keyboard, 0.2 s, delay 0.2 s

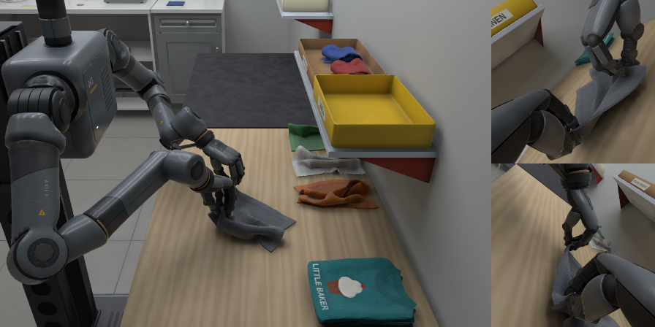R -70 716 957, 12 99 -2, 53 -5 85, 0, tips 16 43 122, 24 57 125, 6 58 125, -13 50 121. L -42 729 1105, 21 97 -6, -87 22 44, 0, tips 16 -43 122, 24 -56 124, 6 -53 124, -13 -50 121. Base. Camera 782, 0 51 86, 100 0 0

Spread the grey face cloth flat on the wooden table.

R> a7 f5 e3 j1 L> a2 f3 s1 k1 e1 l1
